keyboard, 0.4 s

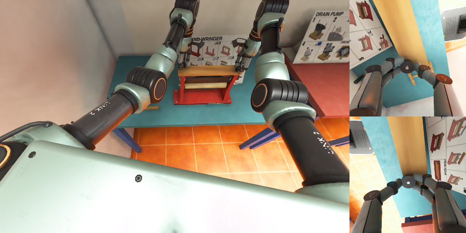R 325 434 517, 0 100 -1, 13 1 99, 19, tips 0 -18 145, 12 20 147, -12 16 146. L 43 434 545, 0 100 0, -39 0 -92, 19, tips 0 19 145, 12 -16 146, -12 -19 147. Base. Camera 692, 0 88 48, 100 0 0

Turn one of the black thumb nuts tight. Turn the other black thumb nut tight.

R> a2 s1 e48 x15 L> a2 w1 e48 x15
